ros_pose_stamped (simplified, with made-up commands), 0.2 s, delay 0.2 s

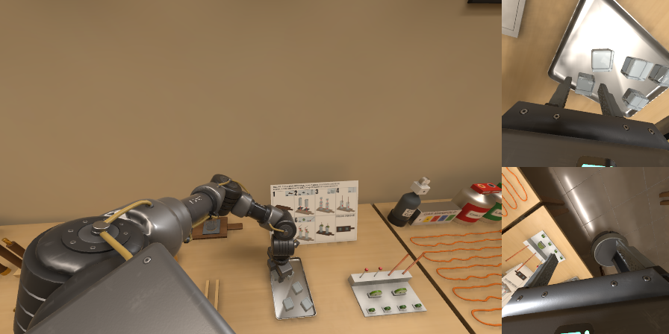R 505 -394 383, 0 0 -100, -86 -50 0, 110. L 462 220 39, 0 0 -100, -42 -91 0, 50. Base. Head 41 37. Camera 116 58 857, 60 53 -60, 66 -75 0
right_pose: {position: {x: 0.5048, y: -0.3944, z: 0.3827}, orientation: {x: 0.867, y: -0.499, z: 0.000, w: 0.002}}
right_gripper: {position: 0.1100}
left_pose: {position: {x: 0.4624, y: 0.2198, z: 0.0388}, orientation: {x: -0.977, y: 0.215, z: 0.001, w: 0.001}}
left_gripper: {position: 0.0499}
base: {forward: 0.0000, left: 0.0000, turn_left: 0.000}
head: {pan: 0.724, tilt: 0.642}

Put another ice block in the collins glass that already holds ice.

right_pose: {position: {x: 0.5044, y: -0.3943, z: 0.3829}, orientation: {x: 0.867, y: -0.499, z: 0.000, w: 0.002}}
left_pose: {position: {x: 0.4621, y: 0.2208, z: 0.0381}, orientation: {x: -0.977, y: 0.215, z: 0.000, w: 0.001}}
left_gripper: {position: 0.0259}
